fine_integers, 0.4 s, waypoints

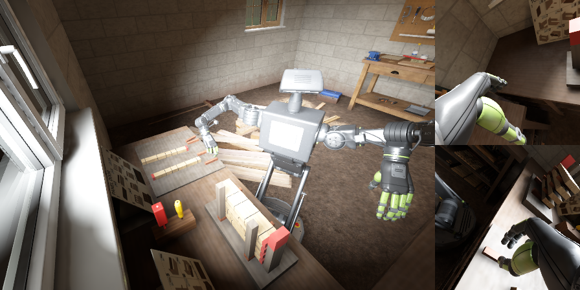R 168 -417 77, 1 2 -100, 42 91 2, 22, tips 15 28 124, 24 66 126, 6 65 125, -10 40 66, -21 39 60. L 384 382 362, 0 0 -100, -97 -26 0, 96, tips 15 12 123, 21 -106 124, 4 -106 125, -13 -107 122, -28 -104 102. Base. Camera 996 199 896, -66 -46 -59, -55 83 -3
16836,-41710,7705,6739,30660,311,2232,1534,2847,12435,2362,6609,12563,617,6549,12500,-956,4038,6616,-2088,3918,5967,38388,38175,36167,24898,-19149,-52,9600,1504,1197,12309,2111,-10564,12424,400,-10618,12530,-1255,-10691,12154,-2815,-10436,10223,0,0,0

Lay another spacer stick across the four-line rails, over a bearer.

16225,-41406,3081,6743,30667,315,2236,1544,2822,12440,2359,6586,12491,615,6584,12485,-960,4041,6627,-2055,3921,5892,38402,38164,36165,24900,-19151,-47,9600,1500,1196,12309,2112,-10563,12425,400,-10617,12531,-1257,-10692,12153,-2816,-10435,10223,6,18,2
